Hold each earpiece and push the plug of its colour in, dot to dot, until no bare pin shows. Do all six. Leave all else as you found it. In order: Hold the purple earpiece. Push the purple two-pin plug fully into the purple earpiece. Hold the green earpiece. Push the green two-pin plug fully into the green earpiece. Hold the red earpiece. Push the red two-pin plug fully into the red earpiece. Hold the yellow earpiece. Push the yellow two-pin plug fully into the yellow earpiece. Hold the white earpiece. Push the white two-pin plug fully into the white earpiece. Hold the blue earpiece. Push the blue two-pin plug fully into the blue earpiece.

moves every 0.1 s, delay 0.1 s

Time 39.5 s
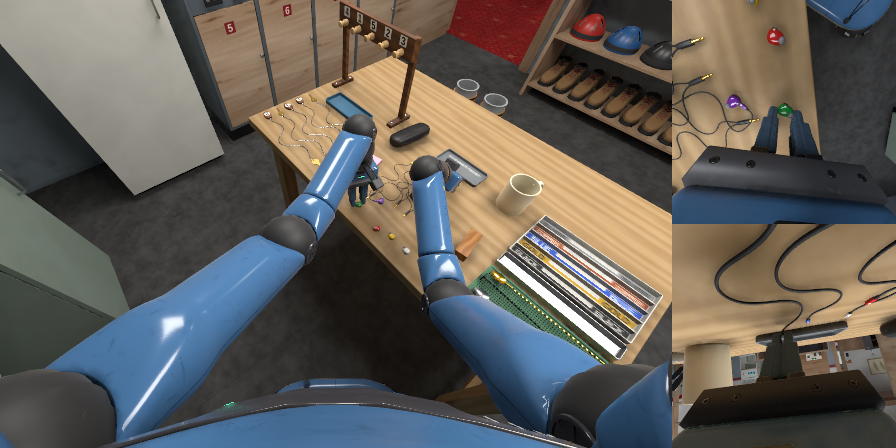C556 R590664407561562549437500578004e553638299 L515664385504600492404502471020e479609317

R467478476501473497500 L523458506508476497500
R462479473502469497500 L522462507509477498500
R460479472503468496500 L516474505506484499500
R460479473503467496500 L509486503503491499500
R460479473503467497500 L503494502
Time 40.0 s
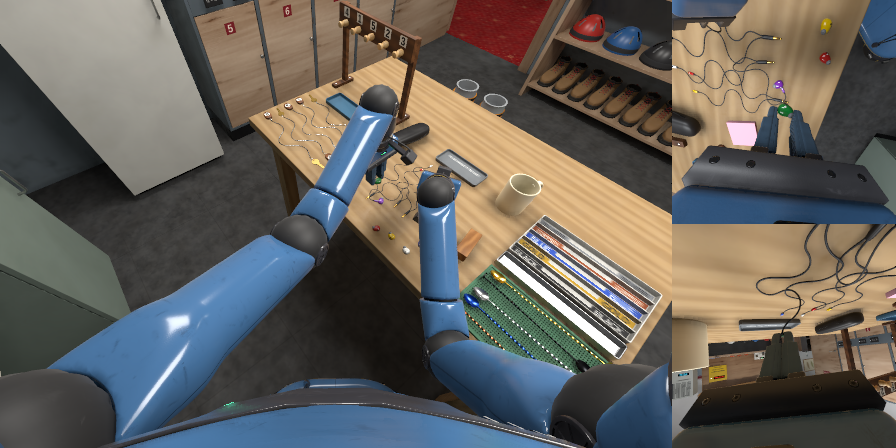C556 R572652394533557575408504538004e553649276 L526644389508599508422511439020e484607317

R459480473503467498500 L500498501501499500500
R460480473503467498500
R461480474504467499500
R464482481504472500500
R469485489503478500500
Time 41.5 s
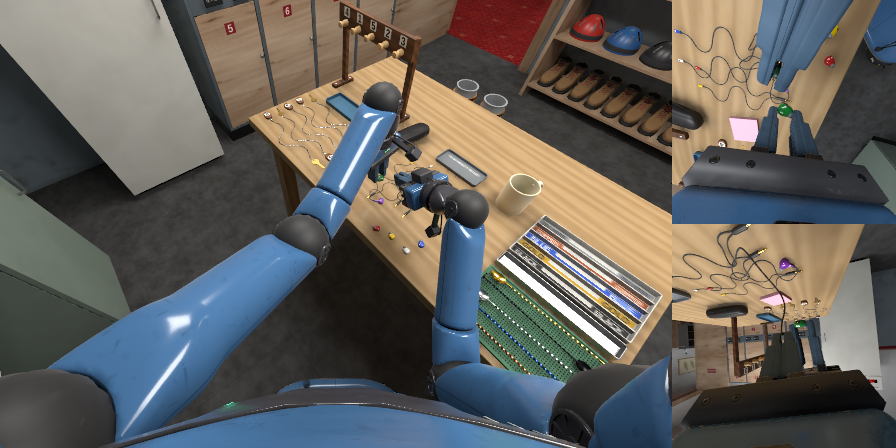C556 R539636381466550580410509456004e554651267 L527643389508599510424512436020e485607316

R500500499
R499500499
R497502500
R493504502
R488508503500500499500
R484511503501501499500
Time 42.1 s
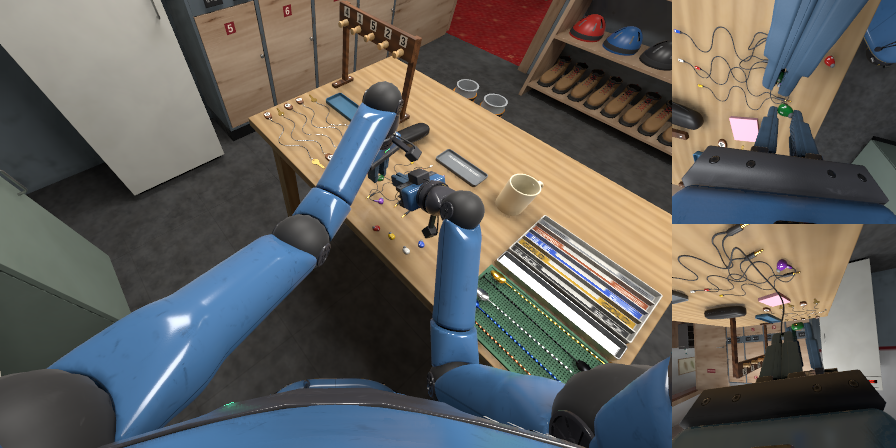C556 R537637381466550580410509456004e554651267 L527643389508599510424512436020e484607316

R486510504501501499500
R490506504
R494503503
R497501503
R499499502
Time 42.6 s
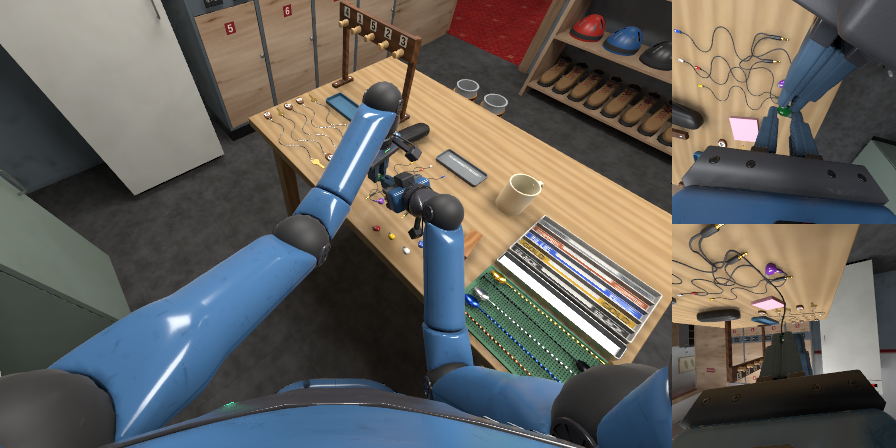C556 R531641383468549581410511457004e553651266 L527643389508599510424512436020e485607316

R499499502
hold
R500499501
hold
R500499500
R499499500
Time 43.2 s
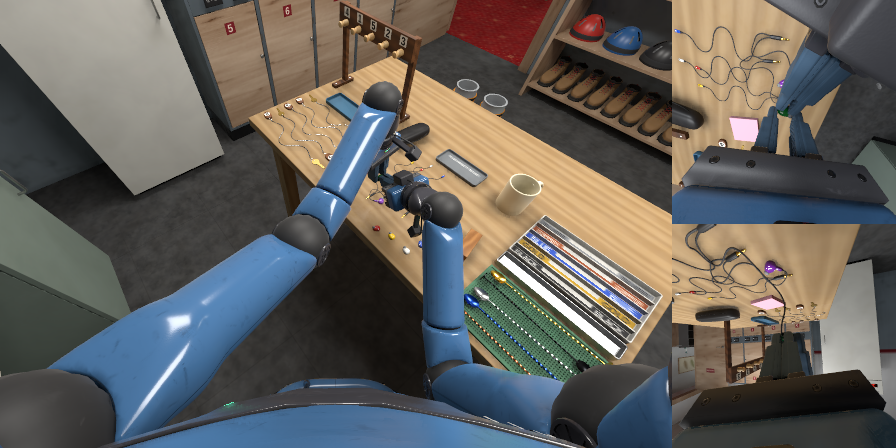C556 R531641384467550581410510457004e553651267 L527643389508599510424513436020e485607316

hold
R499500500
hold
R500500501
R501500501
R500499501
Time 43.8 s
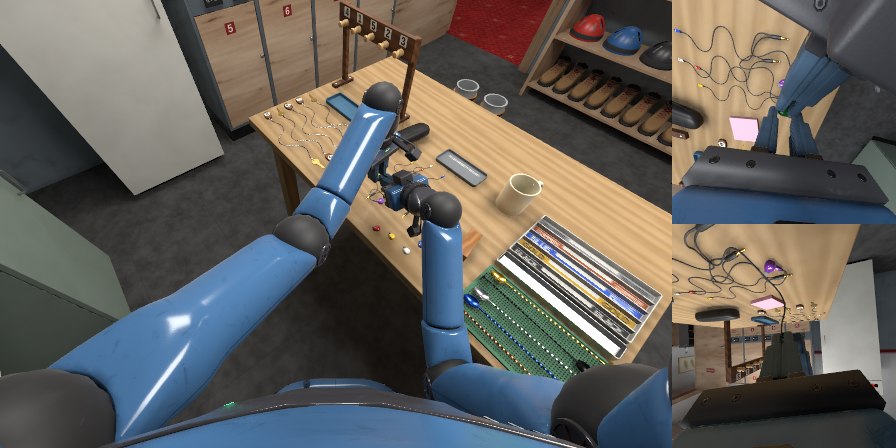C556 R531641384467549581410511457004e552651267 L527643389508599510424512436020e484607316

R499499501
hold
hold
R499498502
R498498503501500501500
R497497505503499501500
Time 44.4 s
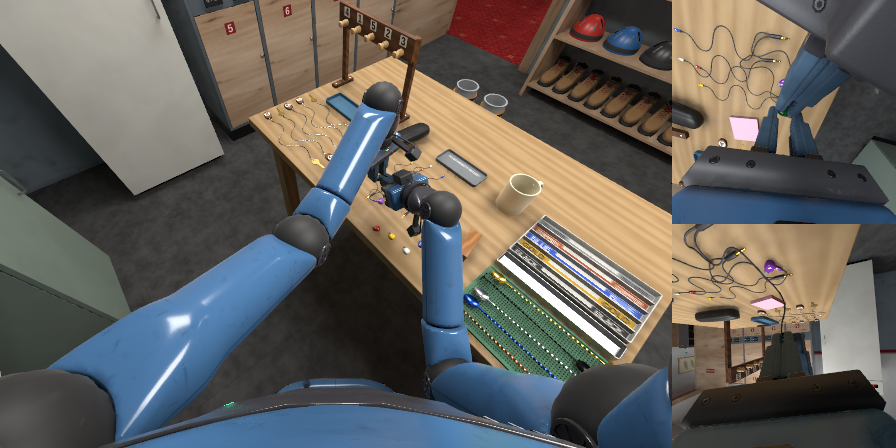C556 R530641385468550580410511457004e552651268 L527643389508599511424513436020e484607316

R496496507504499501500
R495495508504499501500
R495494508504499501500
R495495508
hold
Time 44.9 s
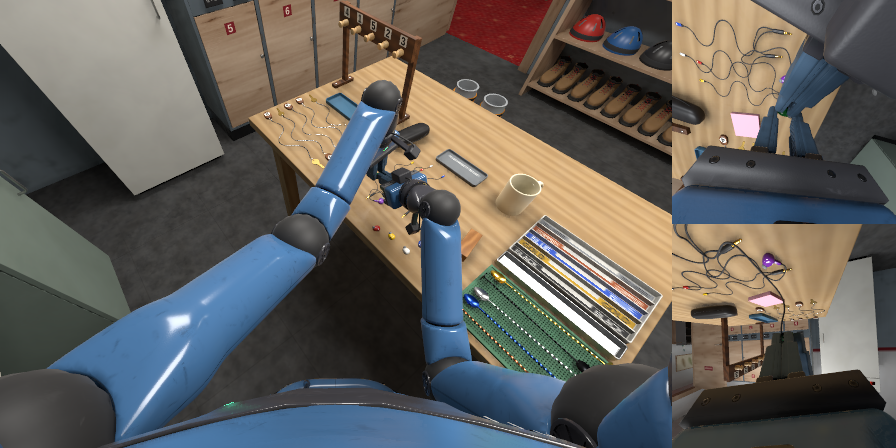C556 R530640386466548581411511456004e552651269 L526642391507599512425513435020e484607317

hold
hold
R497496504
R499498502502500501500
R500499499500501500500
R502501496499501500500
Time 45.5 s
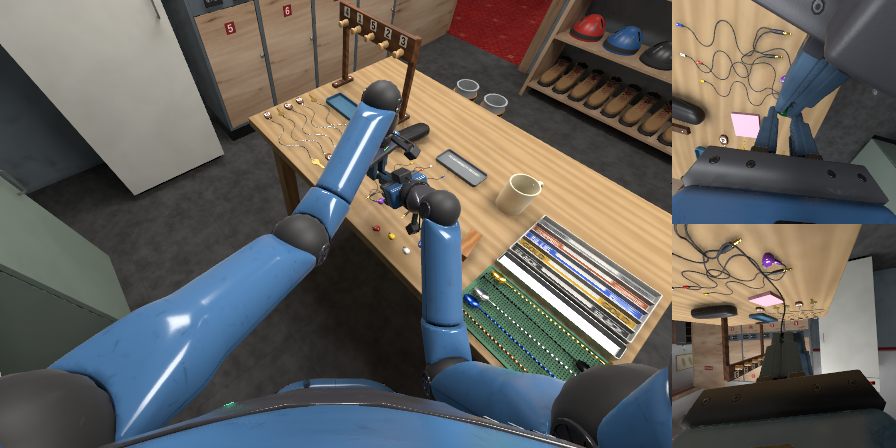C556 R530640386467548581411511457004e552651268 L526642390507599512425513435020e484607316

R502501496499501500500
R502502497499500500500
R501501498499500500500
hold
hold
R500499500500500500510
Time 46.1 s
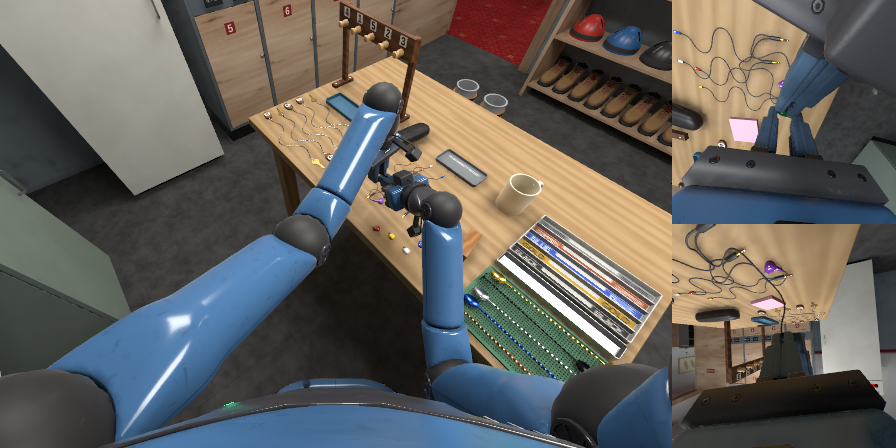C556 R531641384467550580410510457004e552651267 L527643389508599510424512436020e485607316

R500499500500500500505
hold
hold
R500499498 L499499502
R501498496 L497499503499502500500
R506498495499503499500 L487499505497508501500
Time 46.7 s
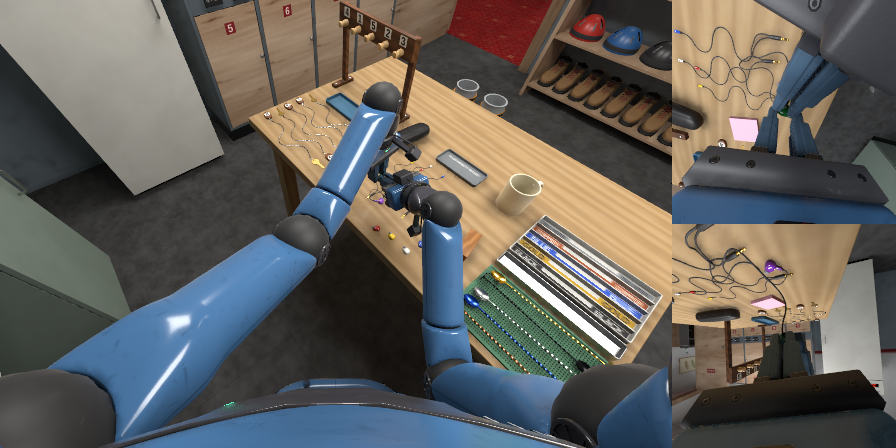C556 R531641385468550581410510458008e552651268 L527643389508599510424512436020e484607316

R512498497498507499500 L479500505495515501500
R519503506495514499500 L473502503493522502500
R527510516491522499500 L470506501491525503500
R532514525489528500500 L475514501492521503500
R535515529488531501500 L484525501495516503500
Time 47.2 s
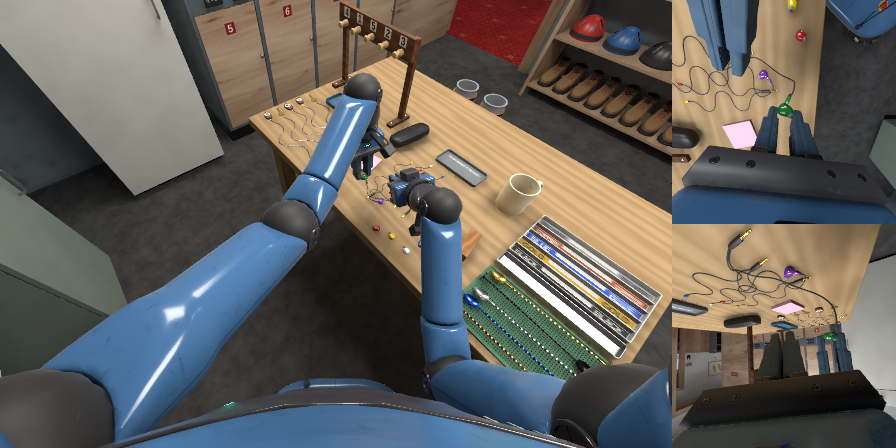C556 R539642387485556581403509476008e552650271 L515644391506600497408504462020e479602322

R536516530488531502500 L493534500498512503500
R536516529489532503505 L498538500499508502500
R536516529489532504500 L500537499500505501500
R536515529489531506503 L500532500
R536515530490531507500 L500525500501501500500
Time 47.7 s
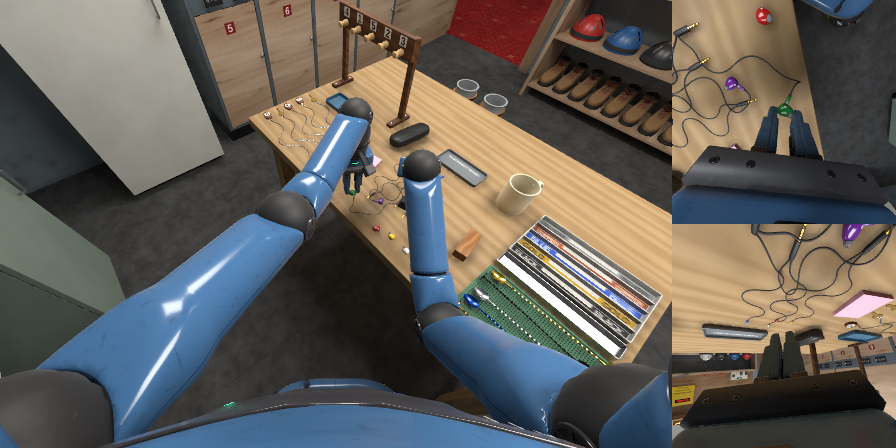C556 R558651403525573563406505533008e549641293 L511662391500600491402499481020e479600323

R534515529492530508500 L500516501
R531514525493527508500 L500508500
R528512522494524508500 L500503500500500500500
R520508516497517506500
R512504509499510504500 L500500500500500500513
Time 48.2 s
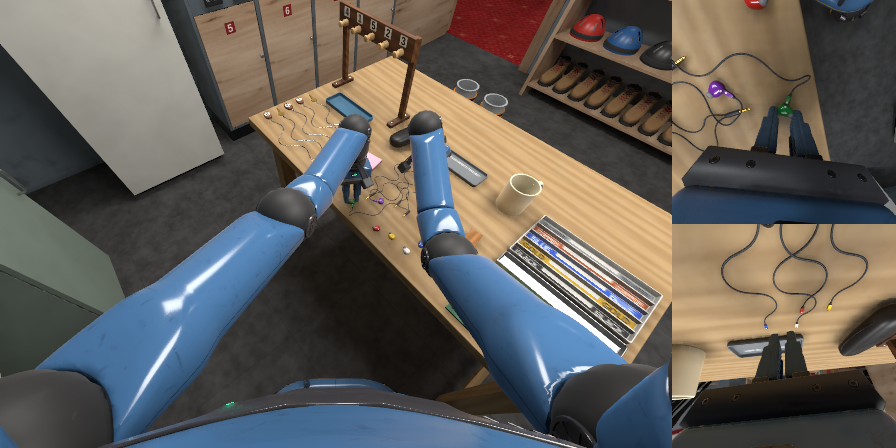C556 R576660418540586533435501576011e553619319 L511670391500600491402499483020e479598324

R506502504499505502500 L500500499
hold
hold
hold
hold
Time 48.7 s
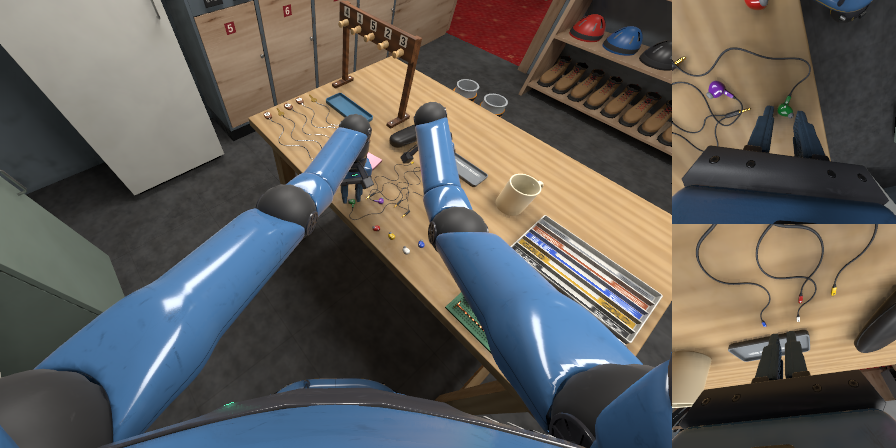C556 R580661420540587527443501582011e555612324 L511670391500600491402499483033e479597324

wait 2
L500497499
L501494498
L504490493500499500500
L509486487500497500500
L518488473499494500500
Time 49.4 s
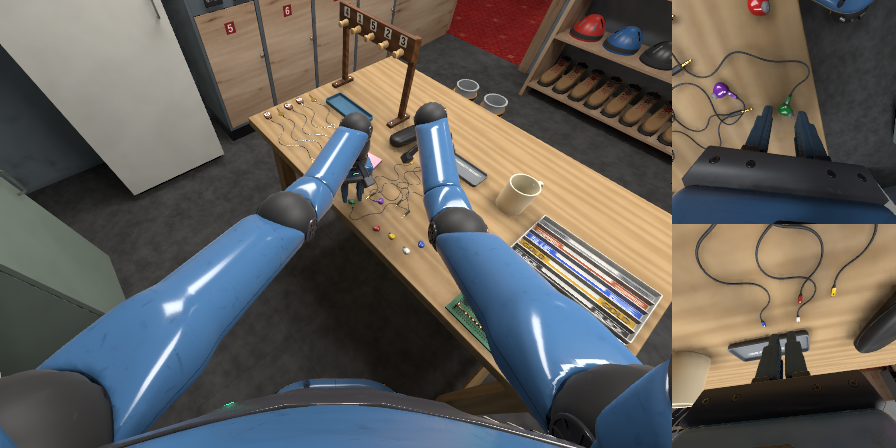C556 R580661420540587527443501582011e555612324 L512668390500600492402499482033e479601322

L525491461499491499500
L527494457499491499500
L525496461499491499500
L518498472499494499500
L510499484499497500500
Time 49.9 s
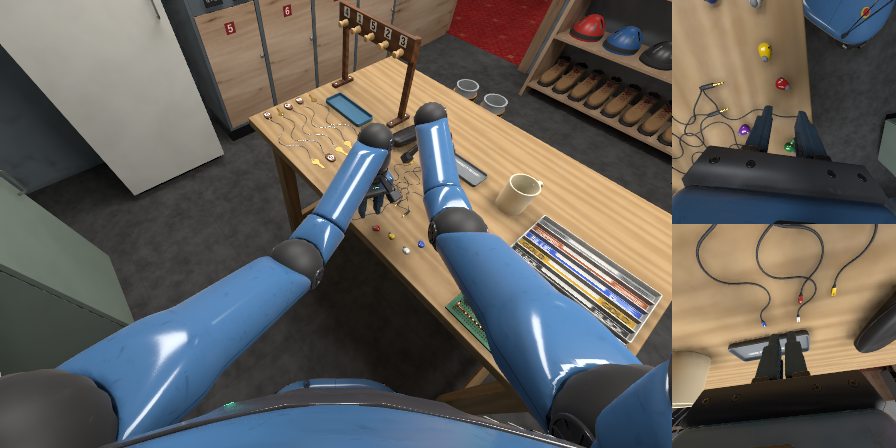C556 R580661420540587527443501582011e555612324 L524663372503600491405500468033e482618309

L505500493
L501500498500499500500
R500500500
hold
L500500500
